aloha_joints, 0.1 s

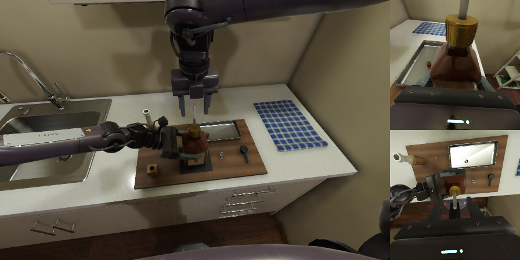R joints 136 14 -120 95 -70 43 166, 478 -50 288, -1 0 -100, 0 -100 0, 56. L joints 87 40 -118 99 -4 25 67, 479 -43 103, 0 -89 -45, -100 0 0, 88. Torso joints 813. Base. Camera 134 -9 610, 64 -8 -76, -12 -99 0
[1.518, 0.705, -2.063, 1.732, -0.070, 0.431, 1.176, 0.80, 2.380, 0.240, -2.094, 1.651, -1.221, 0.758, 2.904, 0.51, 0.813, 0.000, 0.000, 0.000]

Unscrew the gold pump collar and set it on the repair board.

[1.522, 0.705, -2.065, 1.735, -0.074, 0.428, 1.175, 0.69, 2.284, 0.261, -2.093, 1.699, -1.173, 0.641, 2.953, 0.51, 0.813, 0.000, 0.000, 0.000]
